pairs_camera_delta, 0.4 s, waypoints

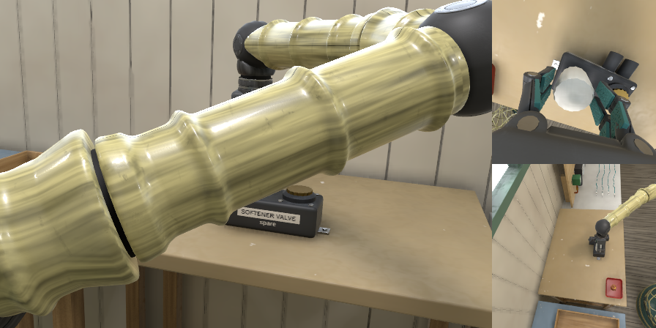R 10 6 1020, -4 96 27, 98 9 -15, 73. Base. Camera 386, 4 -96 -26

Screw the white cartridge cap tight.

position x=+0 y=-1 z=+1 rotation rx=+1.3 ry=-26.0 rz=-7.0 grip=-40 | base forward=+0 left=+0 turn_left=+0.0
